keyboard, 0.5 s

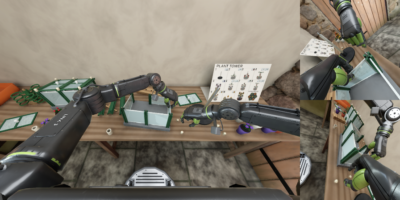R 204 506 269, -1 100 0, -84 -1 54, 15, tips 15 25 124, 15 67 126, 6 44 74, -10 40 66, -21 39 59. L 125 505 388, 5 100 0, -99 5 11, 0, tips 15 -42 124, 24 -54 125, 7 -54 125, -10 -43 56, -22 -42 51. Base. Head 0 49. Camera 650, 0 75 66, 100 0 0

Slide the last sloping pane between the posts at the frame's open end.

R> x1 L> d1 r1 z7 thumb -3 24 7 index 2 -15 4 middle 2 -14 4
